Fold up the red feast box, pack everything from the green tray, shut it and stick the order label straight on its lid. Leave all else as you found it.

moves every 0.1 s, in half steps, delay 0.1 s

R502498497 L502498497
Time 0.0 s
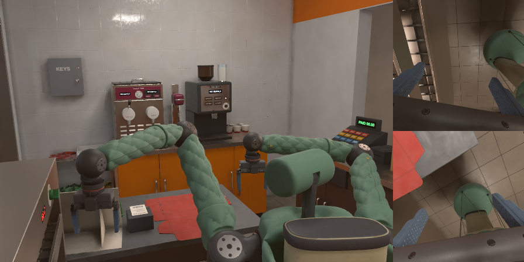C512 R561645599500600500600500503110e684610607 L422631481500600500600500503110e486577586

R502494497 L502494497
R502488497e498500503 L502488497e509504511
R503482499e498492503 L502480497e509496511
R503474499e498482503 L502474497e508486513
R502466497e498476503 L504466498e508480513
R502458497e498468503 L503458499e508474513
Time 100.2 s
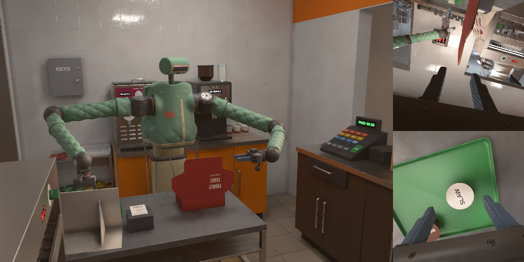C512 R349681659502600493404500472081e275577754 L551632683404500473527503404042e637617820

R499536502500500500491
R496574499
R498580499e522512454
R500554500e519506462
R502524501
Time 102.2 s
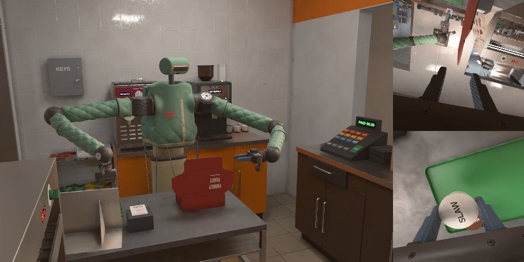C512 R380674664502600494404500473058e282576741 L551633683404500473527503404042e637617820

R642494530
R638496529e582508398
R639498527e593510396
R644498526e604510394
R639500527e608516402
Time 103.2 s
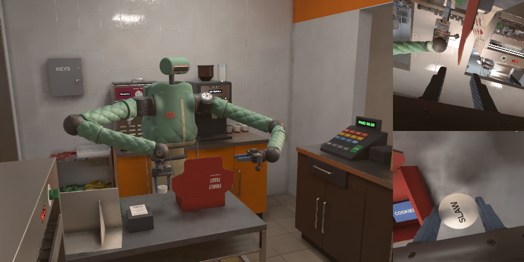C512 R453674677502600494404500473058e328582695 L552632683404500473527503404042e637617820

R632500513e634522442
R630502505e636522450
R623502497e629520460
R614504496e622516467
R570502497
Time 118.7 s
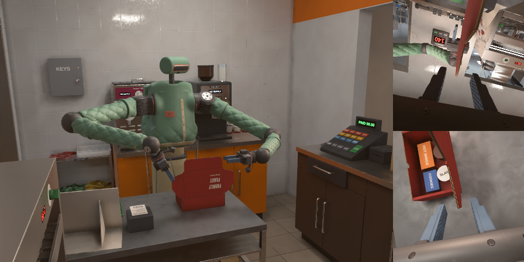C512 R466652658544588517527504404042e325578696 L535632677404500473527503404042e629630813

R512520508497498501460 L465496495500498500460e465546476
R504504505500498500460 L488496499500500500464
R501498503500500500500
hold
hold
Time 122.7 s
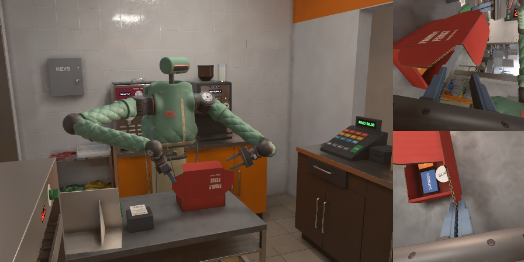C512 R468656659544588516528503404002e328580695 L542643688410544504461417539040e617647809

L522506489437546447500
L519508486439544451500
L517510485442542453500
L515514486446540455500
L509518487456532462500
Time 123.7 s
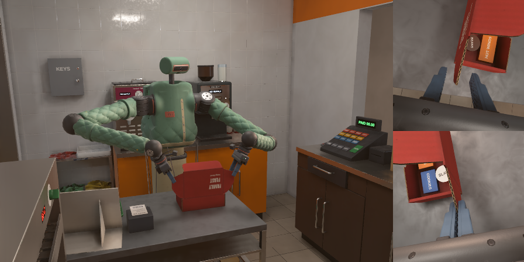C512 R468656659544588516528503404002e328580695 L545656681454588490472497596040e620637799

L501498503500500500500
hold
hold
hold
hold
hold
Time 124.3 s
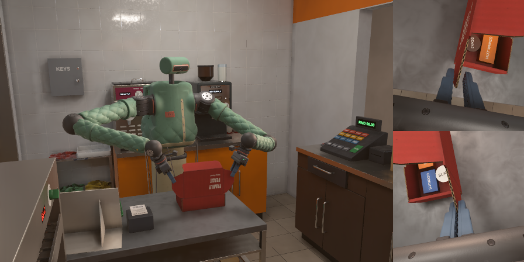C512 R468656659544588516528503404002e328580695 L545657681454588490472497596006e619638799

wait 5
R499494504
hold
R499494504
hold
hold
R500496517497526498500 L493496514498474499500
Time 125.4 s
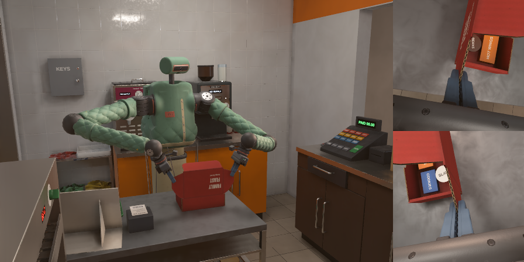C512 R468656659544589516528503404002e327580695 L545657681454588490472497596002e619638799

R498496530494552498500 L489496526495450497500
R499496540492566497500 L483498535492436497500
R503498541492566497500e482520512 L479498534491434499500
R507500539492566494500e492556512 L477500530491434499500
R510502536492566494500e503570507 L476502525493436500500
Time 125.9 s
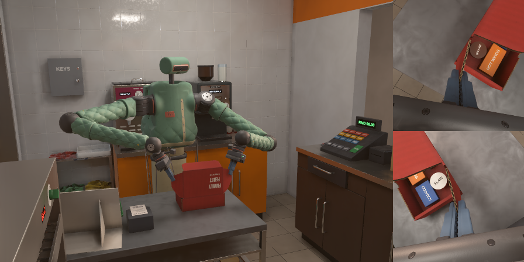C512 R467656664547588496493499400002e321580699 L542656686462588471441501581002e622641810

R513506533495566494500e517564497 L472506520492434502500
R516504533493568493500e533554487 L470506518491432503500
R520506535492570490500e548556480 L466506521488430504500
R524504536491576489500e568566472 L462506520485424507500
R527506535490582486500e586576467 L459508518483418508500
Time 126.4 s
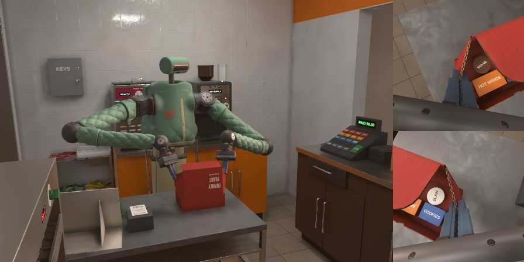C512 R469657673537584459432495427002e324595699 L536658692491584446404506526002e616651814

R528510536485580480500e595582471 L459510518477422509500
R524516536477568477500 L463516518468434507500
R514522536467546477500 L471524524459454503500
R502528536459518482500e525564513 L481530531455480496500
R493534534453500487500e504550519 L490536532453500487500
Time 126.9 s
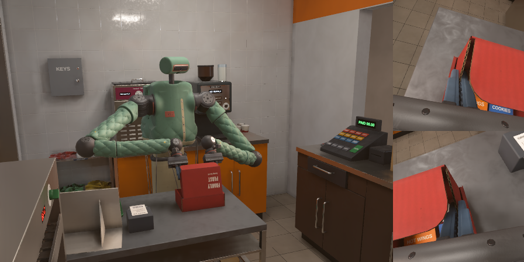C512 R475661681515569429402503481002e344615695 L527661696524569432407498465002e597672815

R491540535449494489500e500548522 L493542534451506483500
R491542528450494492500e501546520 L497544529452508482500
R493542522451494493514e504544519 L499546523455508481500
R495530514465494495500e505530513 L499534516466506486500
R497512508482498498500 L496518509
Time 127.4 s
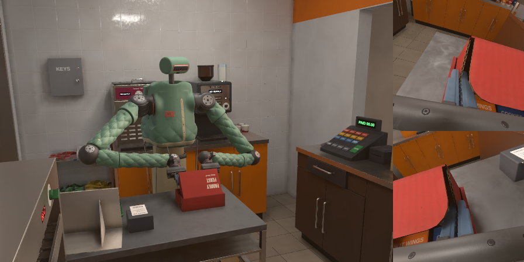C512 R472671689524532408403504476002e343627700 L525671703529532410405497469002e599675839

L498504503
hold
R491494528
R481490562501498503500e493510510
R471484560509484516500e464470502
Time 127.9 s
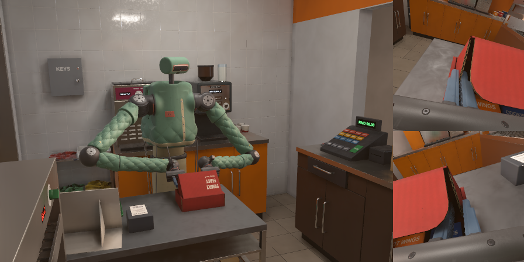C512 R472673691525524406403503475016e343630702 L525673704528524407405497470002e599676843

R466476528520464535500
R462474491527448550500e387386512
R459472479532440556500e370396542
R461470478532440556500e383416551
R468464483530444552500e415430539
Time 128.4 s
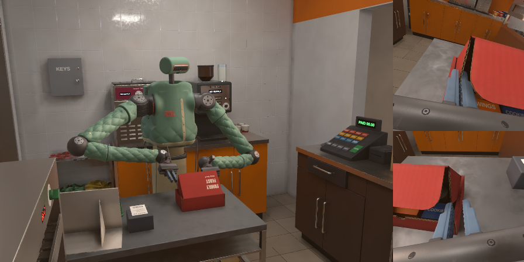C512 R463669696541549423419481445016e323613705 L525673704528524407405497470002e599676843

R481466489528448548500e457440514
R502460497528450548500e500436478
R521456505526450547540e538426448
R543450515528450548540
R563446521528446551540
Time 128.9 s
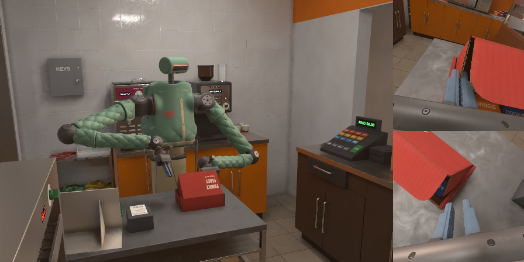C512 R460660694539583460465473410016e315595706 L525673704528524407405498470002e599675843

R585454524527448550540
R597470521524454546533
R601486519523458540500e675468421
R601492516522462539500e673470435
R573494511514474526500
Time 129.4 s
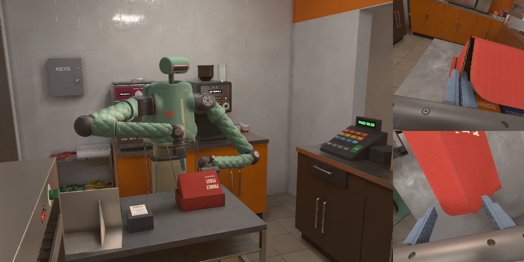C512 R481651698512599492515490402076e351581684 L525674704528524407405498470002e598676843

R533496508507488512500
hold
hold
hold
L498498503500500500500
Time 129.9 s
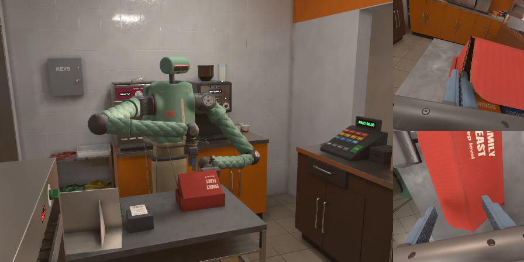C512 R490651699500600500527500404076e367579679 L525674704528524407405497470002e599675843

hold
R498500499
hold
L499498502
hold
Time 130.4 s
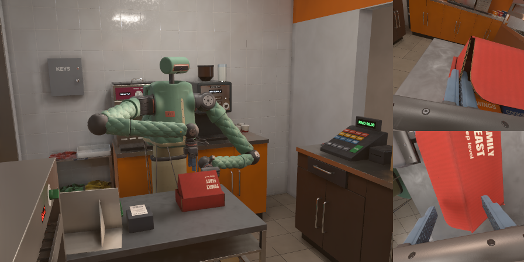C512 R490651699500600500527500404076e367579679 L525674704528524407404498471002e599675843

hold
R497528501498500499494
R497554501
R497556501
R498534499 L499498502500500500514
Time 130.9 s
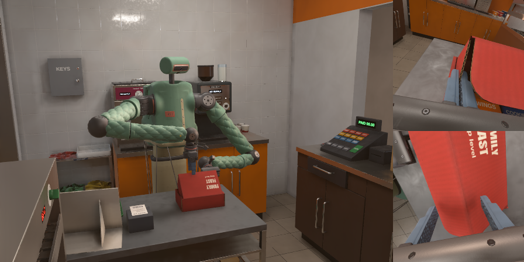C512 R490658699501600499527499404070e367582679 L525674704528524407404498471002e599675843

R497516501
R499504502
R498500503499500502500
L497496508
L484488540e501500513
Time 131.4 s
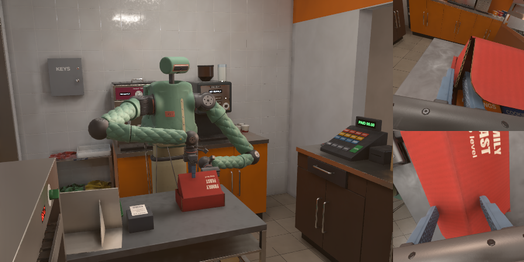C512 R490662699500600498527498404071e367585680 L525674704528524407404498471016e599675843

L479480573502500501500e506496531
L501480569515500506500e525480524
L535484548532500510500e547458506
L567490519547500513500e566438482
R500500500500500500477 L583496503557502515500e570430468
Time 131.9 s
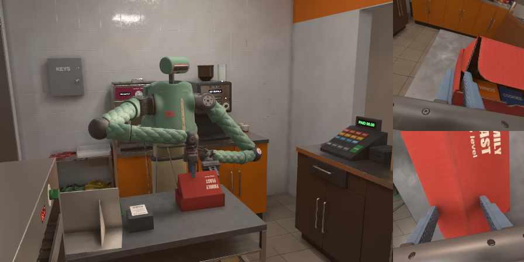C512 R490662699500600498527498404070e368585680 L528670717526539412405497470016e604671849

R500502500489500498500 L576494489564502517500e541456455
R498506499476500493500 L558494479565502518510e514480434
R498508499466498489500 L534492468567502519500e496490400
R497510498460498487500 L518490459568502518500e488490373
R498512496457500488500 L502490451568502518500e471494354
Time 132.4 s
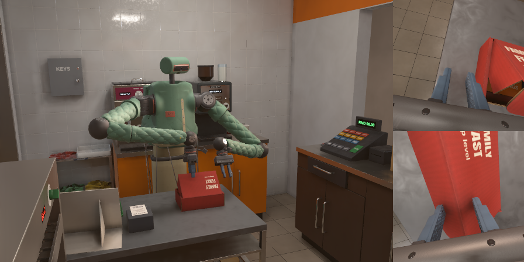C512 R490663698505598481527480406048e367585680 L544670712515583446404499471026e613661836

R499512494457500488500 L496490446568502518500e461494352
R500510493459500489500 L492486448564502517500e471474359
R499508494462500488500 L492486456555502516500e493448376
R501504498466500489497 L496488473536500510500e502454419
R500504500471500492509 L498492492e500478461
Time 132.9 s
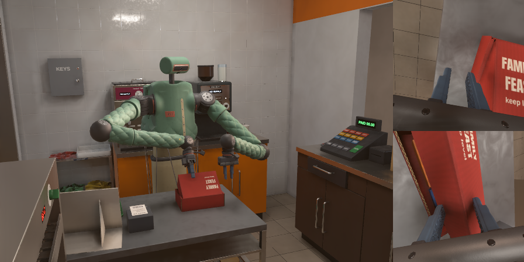C512 R491666696515584449523446419048e370588679 L543668699501600497404500472026e608655803

R498514506468500493500
R495528514465500491500e523538501
R494536515465500491500e528542502
R495534514470500491500
R496530509473500494500
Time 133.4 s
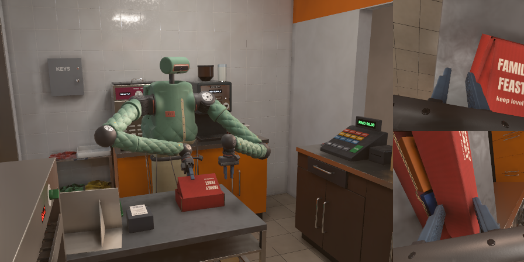C512 R490672698521565427518424437048e375595680 L543667699500600500404500472026e609652799

R497524508479500495500
R497516508504500501500
R495508511535500509500e476482500
R494504513556500517500e463462497
R493506514567500519500e467462499
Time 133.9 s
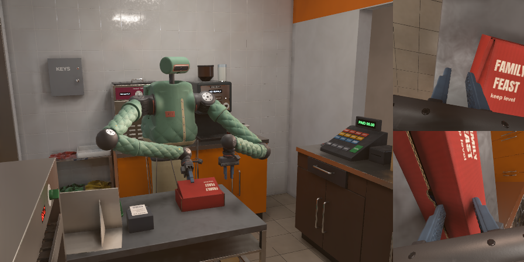C512 R490676700519569430519427434047e376600680 L543667699500600500404500472026e609652799

R493510514571500520500e467466499
R494512515574500519500
R497512512568500518500
R499512509557500515500
R498512506539500510500
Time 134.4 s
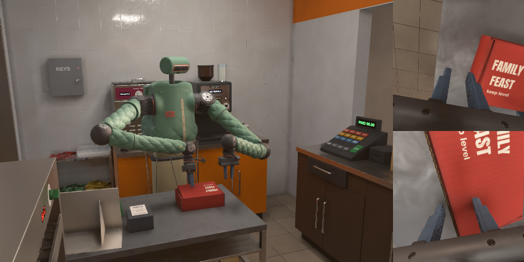C512 R489679703506597476527475407047e369593680 L543667699500600500404500472026e609652799

R499514504525500505500
R498512503
R498510503
R499506502
hold
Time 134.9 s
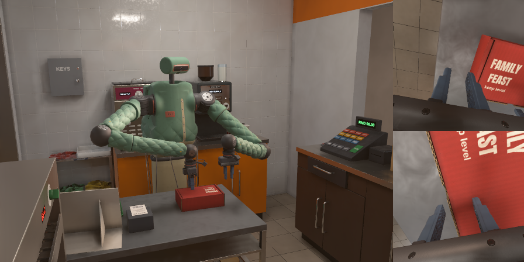C512 R489683704501600496527496404047e369595681 L543667699500600500404500472026e609652799

R498502503502500501500
hold
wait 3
L497496501
L496496499
hold
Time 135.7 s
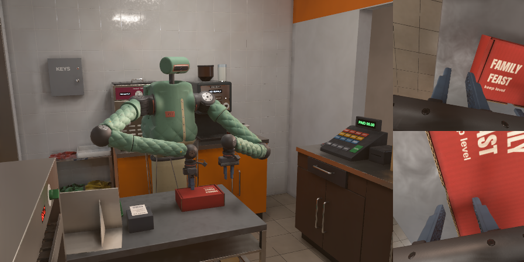C512 R489683704501600496527496404047e369595681 L543667699500600500404500472026e609652799

hold
hold
R489466495493498495500
R477432484482496490507e462460503
R454422464463494480500e422452514
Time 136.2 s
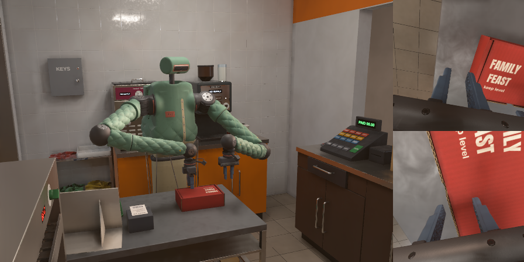C512 R488681703502600495528494404047e368594681 L543667698500600500404500472026e608652798

R432434446444492472500
R420446440438490467500
R415452440441490466500
R409460435444490469500
R403470433450492473500e355506587
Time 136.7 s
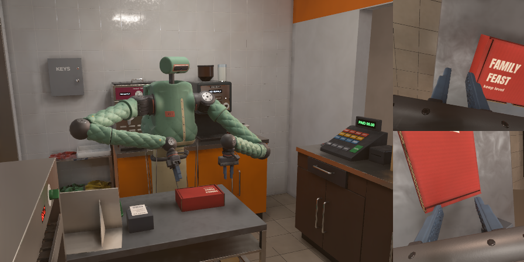C512 R472665690527585454527448419054e338587690 L543667699500600500404500472026e609652799

R395480433459494479500e362500595
R389486431468494483500e372494601
R388490433476496489500e386488599
R389494436484498491500e405482592
R389498439
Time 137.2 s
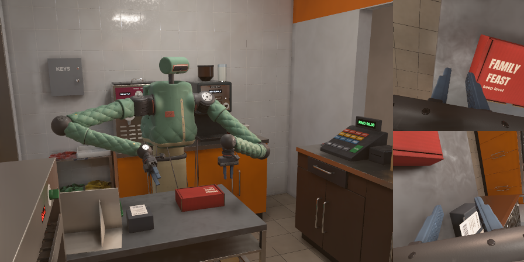C512 R442660670544558431519419444054e303586715 L542667698500600500404500472026e609652798

R391504440
R399518443
R415528451
R450522473
R484506491
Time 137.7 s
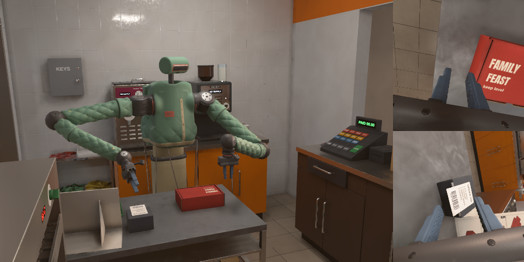C512 R417665656545556430518418445054e286582735 L542667698500600500404500472026e609652799

hold
R502496504
hold
hold
R502496504
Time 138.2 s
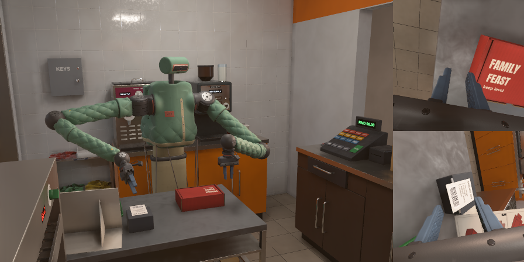C512 R416665655544556430518418445054e285582737 L542667698500600500404500472026e609652798

R504494505
hold
R502496504
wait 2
R509522477498498499500
R514548451e539518447
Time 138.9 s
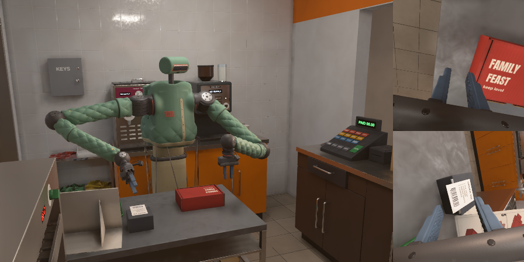C512 R416665656544556430518418445054e285582737 L542667698500600500404500472026e609652798

R519556440
R518546442
R516534455
R513522470499500502460
R507508486499500502460
